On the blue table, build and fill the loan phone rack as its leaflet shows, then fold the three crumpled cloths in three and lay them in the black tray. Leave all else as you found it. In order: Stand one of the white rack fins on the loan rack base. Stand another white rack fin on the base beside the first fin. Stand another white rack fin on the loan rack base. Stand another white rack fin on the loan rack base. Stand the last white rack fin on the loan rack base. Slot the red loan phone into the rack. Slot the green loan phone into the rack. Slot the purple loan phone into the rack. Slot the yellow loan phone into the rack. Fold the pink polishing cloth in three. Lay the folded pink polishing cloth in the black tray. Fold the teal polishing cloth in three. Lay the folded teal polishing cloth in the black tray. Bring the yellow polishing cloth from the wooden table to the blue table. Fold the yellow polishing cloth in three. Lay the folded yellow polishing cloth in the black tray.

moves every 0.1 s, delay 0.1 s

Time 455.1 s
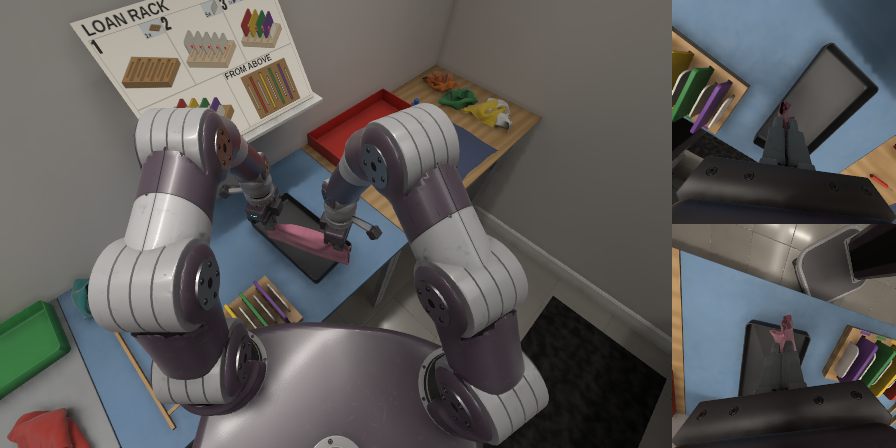C558 R503677342500600499467499406004e520560310 L455677359500600500529500596007e455564316 E505557

R494500499500504500500 L499500508501504501500
R492501499500505500500 L498501511501505501500
R492501499500506500500 L497501512501505502500
R491502499500506500500 L497502512501506502500
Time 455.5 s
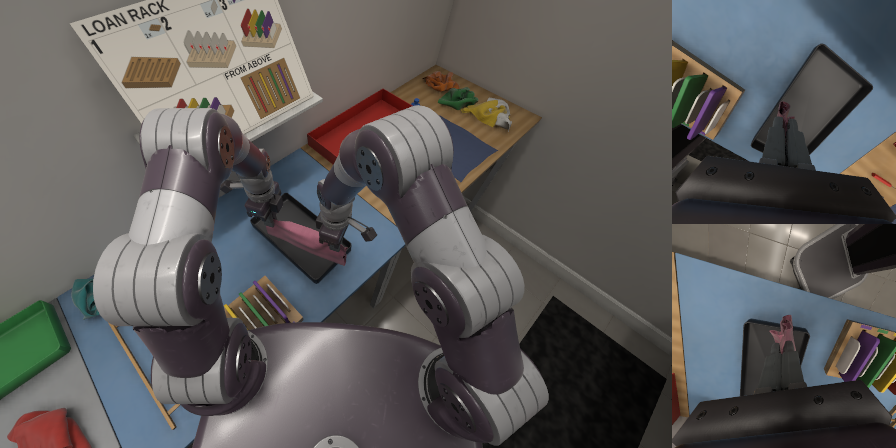C558 R500677342500600499462499408004e519561310 L454677363498600501535500594007e455565318 E505557

R490504499501506501500 L498503513502507502500
R490506500501507501500 L497504514502507502500
R489506501500508500500 L497506514502507502500
R489508501500508500500 L496508513502508502500
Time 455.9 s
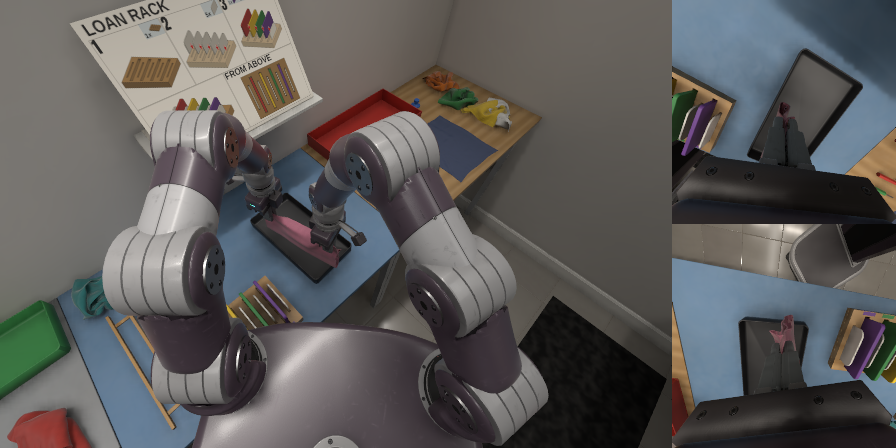C558 R495679343500600500452500412004e516563310 L453679369496600503544499590007e455568321 E505557

R489509501500508500500 L496509513502508502500
R489511502500508500500 L496510513502508503500
R488511503501509501500 L496511512502509503500
R489512504501509501500 L495512511502509502500
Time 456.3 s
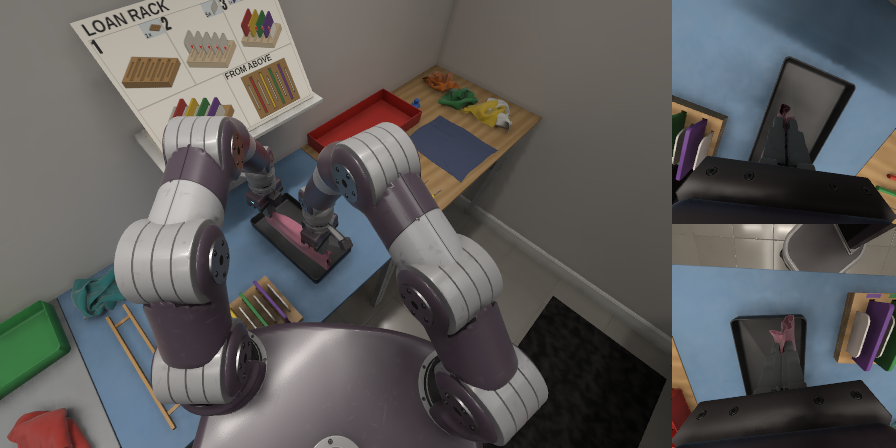C558 R490684344500600500442500419004e512568311 L451684375493600506555499583007e455573325 E505557

R490514504500508500500 L494513510502508502500
R490517504500506500500 L494517509501506501500
R491521505501504501500 L495520509
R492523505501502501500 L495523508500502500500
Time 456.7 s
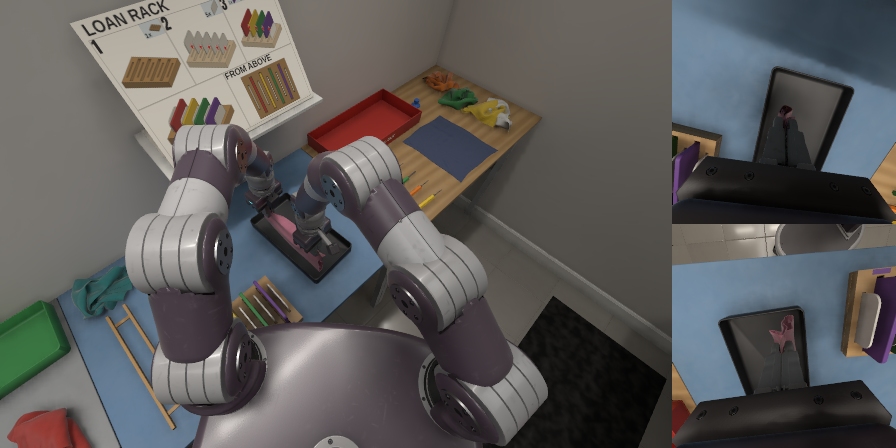C558 R485692347500600500434500425004e508575314 L448692380492599507564499577007e454580329 E505557

R494524505500502500500 L496524507500502500500
R498520506 L499520507500502499500
R502515508 L502515508499501499500
R508512511 L508512511499500499500
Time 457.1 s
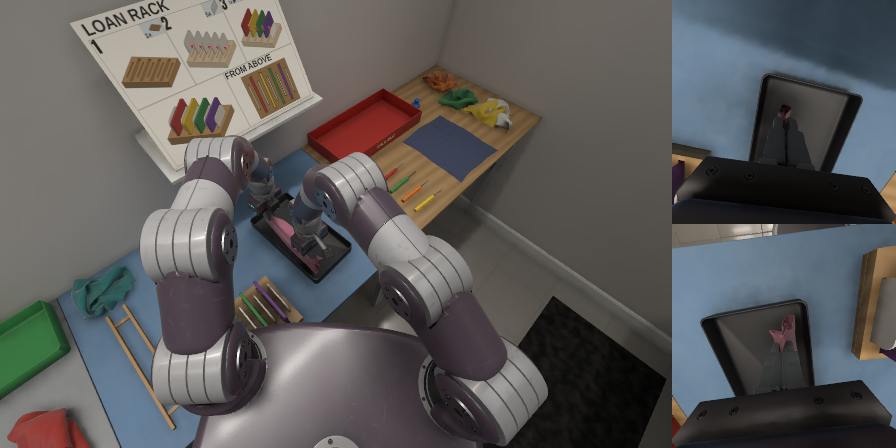C558 R483702349501600499432500427004e505586317 L447702384493600506566500575007e453590333 E505557

R513510514 L513509514499500498500
R514509514 L514509514499500498500
R513510513 L513509513499500498500
R510510510501501500500 L510509510499500498500
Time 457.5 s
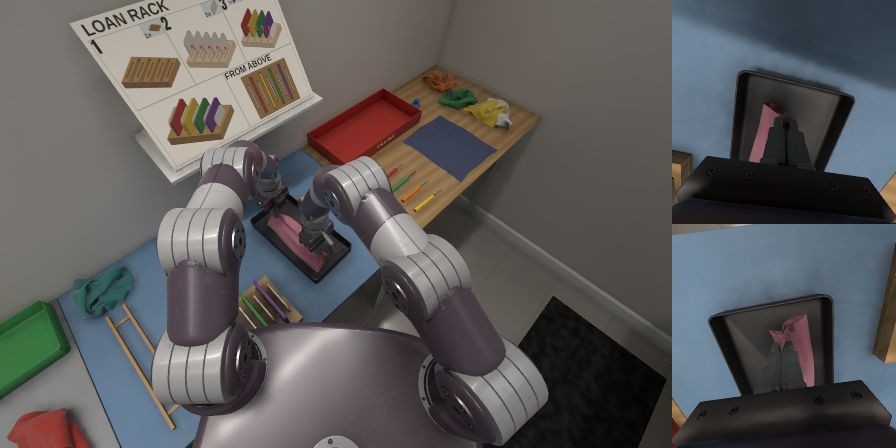C558 R488707356500600499432500427004e508591321 L451707390496600504565500576007e454599337 E505557

R508509507 L507510507
R507510505 L506510506499500499500
R506510505 L506509505499500499500
R506509504 L505509504499500498500
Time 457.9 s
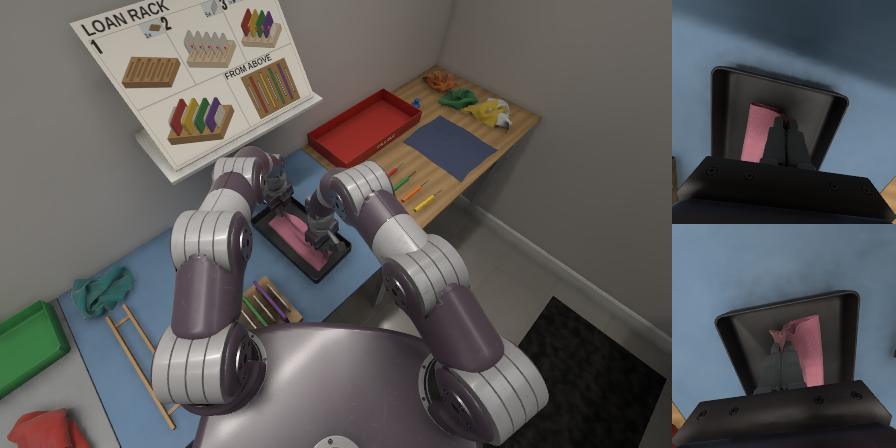C558 R491711359500600500432500427004e510596323 L454711394498600501565500576007e455607339 E505557

R505508503 L505508503
R504508501 L504507501500500499500
R503506501 L503506501
R502503500
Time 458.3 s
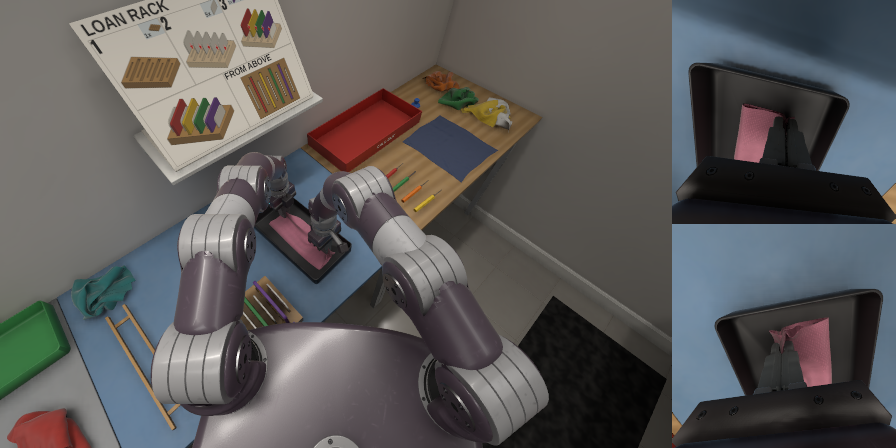C558 R493715361500600500432500427004e511601325 L456715395500600500565500576007e456613340 E505557

hold
hold
hold
R500500498499500501500 L500501499499500501500
R500502498498500502500 L500503499498500502500
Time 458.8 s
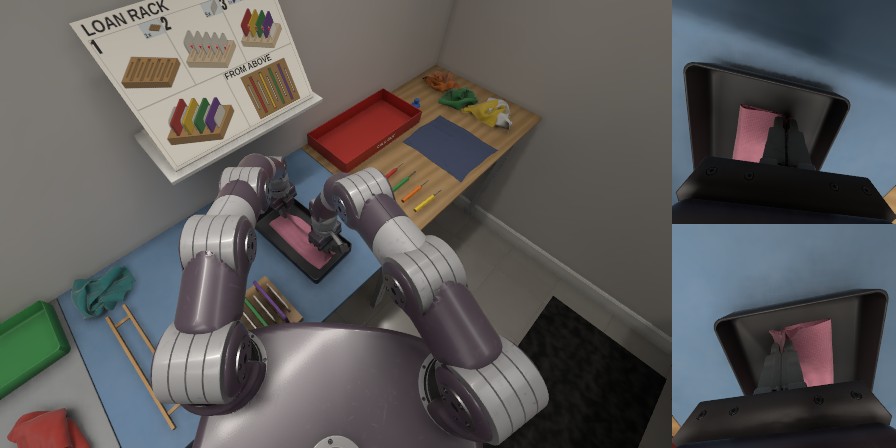C558 R493716361500600500432500427004e511602325 L456716395500600501565500576007e456614340 E505557

R501502499 L501503499
R501501499 L501502499
hold
R501500499
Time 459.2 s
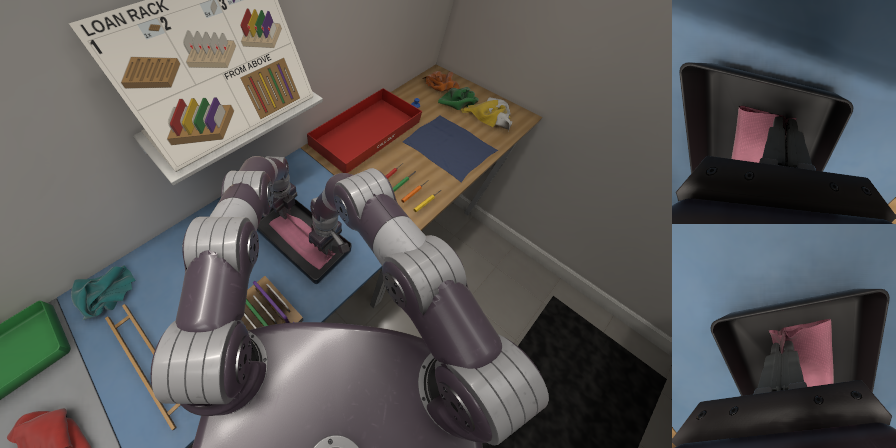C558 R493717361498600498432498427004e512603325 L456718395498600499565502576007e456617340 E505557

hold
hold
hold
L501500498
R501501498
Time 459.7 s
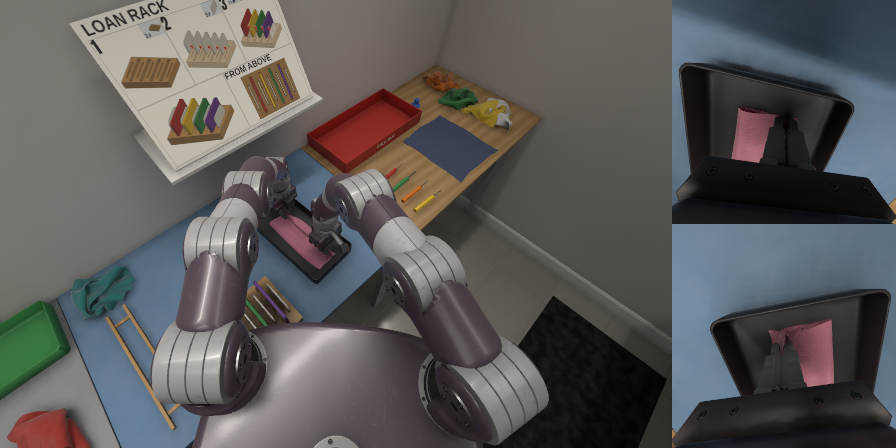C558 R493717361498600498432498427004e512603325 L456718395498600499565502576007e456617341 E505557

L501500499
R501501499 L500500499
R501501499 L500500499
hold
